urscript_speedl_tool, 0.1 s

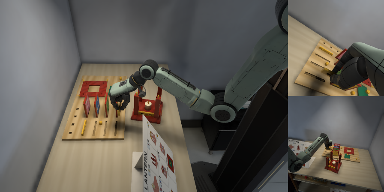R -95 694 706, -3 100 2, -99 -3 12, 0, tips 19 45 148, 22 68 150, 8 52 80, -13 49 72. Base. Camera 846, 2 66 75, 100 -3 0

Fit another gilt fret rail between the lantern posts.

speedl(in_tool([-0.167, -0.080, -0.152, 0.00, 0.00, 0.19]), a=5)
rq_move(255)
set_thumb([0.000, 0.000, 0.000])
set_index([0.000, 0.000, 0.000])
set_middle([0.000, 0.000, 0.000])
set_ring([0.000, 0.000, 0.000])
set_base([0.000, 0.000, 0.00])
